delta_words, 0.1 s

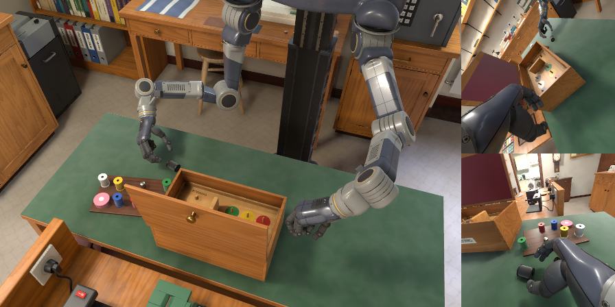R -249 986 885, 59 71 -39, -55 0 -83, 48, tips 15 15 124, 24 78 126, 6 78 125, -10 40 66, -21 39 59. L 177 853 493, -7 98 -19, 93 0 -35, 30, tips 15 -24 124, 24 -70 126, 6 -69 125, -10 -40 66, -22 -39 60. Base. Camera 1040, -1 75 67, 100 2 0

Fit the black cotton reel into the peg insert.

R right 3 down 3 near 2 open 1t500499500i500500500m500500500r500500500l500500500 L right 0 close 1t500500500m500501500r500500500l500500500 B500500500
